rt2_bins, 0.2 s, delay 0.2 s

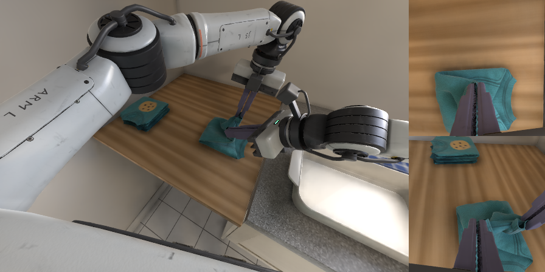R 443 -7 95, 46 64 -62, 82 -57 2, 4. L 545 -33 89, 5 14 -99, -25 -96 -15, 4. Base. Head 12 49. Camera 147 16 403, 65 13 -75, 20 -98 0

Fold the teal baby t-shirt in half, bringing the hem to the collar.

0 127 124 119 129 128 128 247 126 124 120 130 129 125 246 128 128 128 128 128
